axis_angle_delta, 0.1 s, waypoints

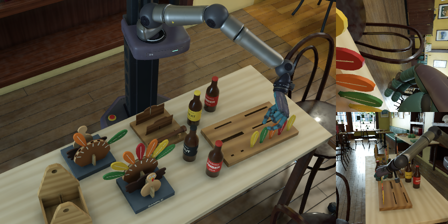R 692 299 138, 13 -68 -72, 98 18 0, 20, tips 15 29 124, 23 64 125, 6 65 125, -10 40 66, -21 39 59. Base. Camera 1608 -523 1401, -63 26 -73, 33 94 5

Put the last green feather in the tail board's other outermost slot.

position: 0.0 0.0 -3.0; rotation: -0.40 -0.91 0.09 0.7; gripper: 1.0; thumb: 0.0 0.5 0.0; index: 0.0 -0.5 0.0; middle: 0.0 -0.5 0.0; ring: 0.0 0.0 0.0; little: 0.0 0.0 0.0
base: 0.0 0.0 0.0
